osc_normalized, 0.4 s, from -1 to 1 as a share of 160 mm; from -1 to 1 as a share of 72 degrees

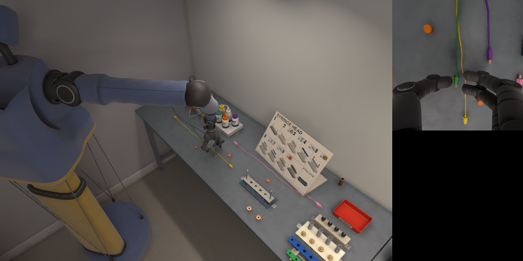R 390 -773 45, 0 1 -100, 68 -74 -1, 19, tips 0 -21 159, 15 20 160, -15 20 160. Base. Camera -763 -1083 1402, 67 24 -70, 23 -97 -10

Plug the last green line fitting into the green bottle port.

[-0.009, -0.007, -0.207, 0.000, 0.000, 0.000, 0.76, 0.000, 0.000, 0.000, 0.000, 0.000, 0.000, 0.000, 0.000, 0.000, 0.000, 0.000, 0.000]
